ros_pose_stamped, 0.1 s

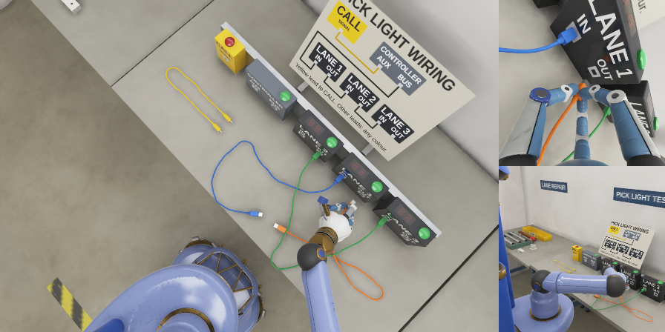R 640 -67 66, 77 0 -64, 32 -86 38, 7, tips 0 -14 145, 3 2 141, -13 9 145. Base. Camera 390 88 1143, 11 13 -98, 72 -69 -1
pose: {position: {x: 0.6403, y: -0.0668, z: 0.0660}, orientation: {x: 0.875, y: 0.235, z: 0.408, w: 0.110}}
gripper: {position: 0.0069}
thumb: {thumb_x: 0.0000, thumb_y: -0.0144, thumb_z: 0.1454}
index: {index_x: 0.0034, index_y: 0.0021, index_z: 0.1410}
middle: {middle_x: -0.0134, middle_y: 0.0085, middle_z: 0.1455}
base: {forward: 0.0000, left: 0.0000, turn_left: 0.000}

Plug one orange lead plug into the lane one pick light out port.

pose: {position: {x: 0.6406, y: -0.0667, z: 0.0658}, orientation: {x: 0.875, y: 0.236, z: 0.408, w: 0.110}}
gripper: {position: 0.0000}
thumb: {thumb_x: 0.0000, thumb_y: -0.0049, thumb_z: 0.1401}
index: {index_x: 0.0022, index_y: 0.0020, index_z: 0.1408}
middle: {middle_x: -0.0040, middle_y: -0.0041, middle_z: 0.1383}
